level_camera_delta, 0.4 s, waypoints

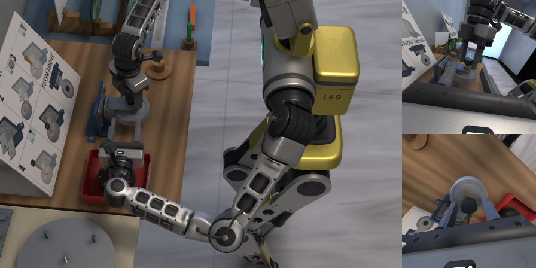R -153 1462 1148, 0 100 0, 66 0 -75, 54. L -160 1436 1042, 4 0 100, 100 0 -4, 54. Base. Camera 1576, 2 82 58, 100 -3 0

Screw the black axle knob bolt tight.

R500500500500501500460 L500500501500500500500 B500500500
